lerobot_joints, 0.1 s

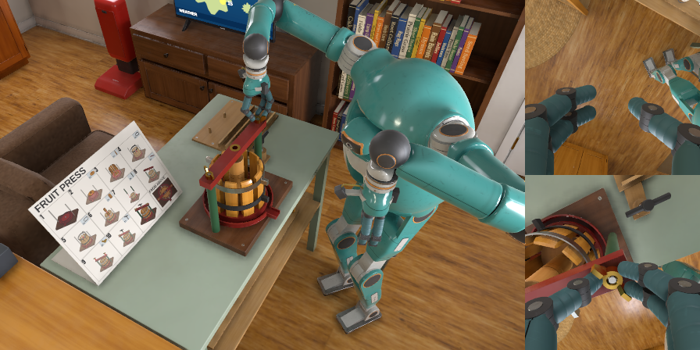R joints 104 76 -72 117 -70 92 45, 392 -209 283, 0 1 -100, -94 -33 0, 18, tips 0 -19 145, 12 13 145, -12 19 147. L joints 94 98 -53 112 -65 107 -76, 356 359 367, 1 0 -100, -47 -88 0, 32, tips 0 25 146, 12 -24 146, -12 -24 147. Torso joints 475. Base. Camera 781 816 1129, -26 -65 -71, -93 37 0
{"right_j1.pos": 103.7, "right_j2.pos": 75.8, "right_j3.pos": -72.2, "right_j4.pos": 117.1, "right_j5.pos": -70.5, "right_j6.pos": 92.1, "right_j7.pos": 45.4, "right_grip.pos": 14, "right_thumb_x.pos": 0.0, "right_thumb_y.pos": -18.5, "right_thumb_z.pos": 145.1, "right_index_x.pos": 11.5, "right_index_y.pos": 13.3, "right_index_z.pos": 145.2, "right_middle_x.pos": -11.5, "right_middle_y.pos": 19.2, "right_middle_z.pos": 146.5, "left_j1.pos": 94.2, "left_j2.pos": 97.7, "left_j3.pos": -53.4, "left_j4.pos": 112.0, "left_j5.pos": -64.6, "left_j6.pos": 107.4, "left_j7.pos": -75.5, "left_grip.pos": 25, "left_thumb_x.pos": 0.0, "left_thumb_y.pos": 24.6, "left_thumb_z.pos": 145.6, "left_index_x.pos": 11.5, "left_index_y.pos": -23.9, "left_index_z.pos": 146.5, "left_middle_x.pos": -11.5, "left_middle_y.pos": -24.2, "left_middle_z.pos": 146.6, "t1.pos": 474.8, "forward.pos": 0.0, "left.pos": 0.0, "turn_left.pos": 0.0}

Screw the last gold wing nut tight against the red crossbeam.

{"right_j1.pos": 103.3, "right_j2.pos": 75.7, "right_j3.pos": -71.7, "right_j4.pos": 117.0, "right_j5.pos": -70.6, "right_j6.pos": 92.3, "right_j7.pos": 41.2, "right_grip.pos": 17, "right_thumb_x.pos": 0.0, "right_thumb_y.pos": -21.2, "right_thumb_z.pos": 145.1, "right_index_x.pos": 11.5, "right_index_y.pos": 14.8, "right_index_z.pos": 145.2, "right_middle_x.pos": -11.5, "right_middle_y.pos": 22.4, "right_middle_z.pos": 146.5, "left_j1.pos": 94.2, "left_j2.pos": 97.7, "left_j3.pos": -53.4, "left_j4.pos": 112.0, "left_j5.pos": -64.6, "left_j6.pos": 107.5, "left_j7.pos": -75.5, "left_grip.pos": 25, "left_thumb_x.pos": 0.0, "left_thumb_y.pos": 24.9, "left_thumb_z.pos": 145.6, "left_index_x.pos": 11.5, "left_index_y.pos": -24.3, "left_index_z.pos": 146.6, "left_middle_x.pos": -11.5, "left_middle_y.pos": -24.3, "left_middle_z.pos": 146.6, "t1.pos": 474.8, "forward.pos": 0.0, "left.pos": 0.0, "turn_left.pos": 0.0}
